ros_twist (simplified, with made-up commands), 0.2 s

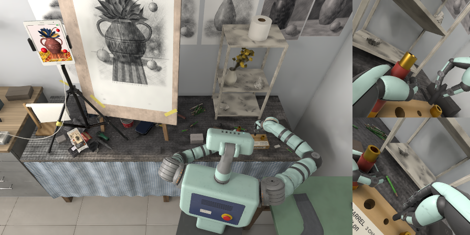R 605 -201 124, 0 0 -100, 95 32 0, 3, tips 13 31 104, 20 45 105, 6 49 106. L 583 -136 97, 25 -96 -15, -96 -26 6, 0, tips 29 -55 86, 17 -33 55, 4 -33 55. Base. Camera -495 66 1382, 64 16 -75, 25 -97 0

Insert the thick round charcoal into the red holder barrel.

right_twist: {linear: {x: -0.008, y: 0.032, z: 0.220}, angular: {x: 0.00, y: 0.00, z: 0.00}}
right_gripper: {position: 0.000}
right_thumb: {thumb_x: -0.008, thumb_y: -0.029, thumb_z: 0.011}
right_index: {index_x: 0.005, index_y: 0.013, index_z: 0.005}
right_middle: {middle_x: 0.000, middle_y: 0.000, middle_z: 0.000}
left_twist: {linear: {x: 0.000, y: 0.000, z: 0.000}, angular: {x: 0.00, y: 0.00, z: 0.00}}
left_gripper: {position: 0.000}
left_thumb: {thumb_x: 0.000, thumb_y: 0.000, thumb_z: 0.000}
left_index: {index_x: 0.000, index_y: 0.000, index_z: 0.000}
left_middle: {middle_x: -0.001, middle_y: -0.001, middle_z: -0.008}
cmd_vel: {linear: {x: 0.000, y: 0.000}, angular: {z: 0.00}}
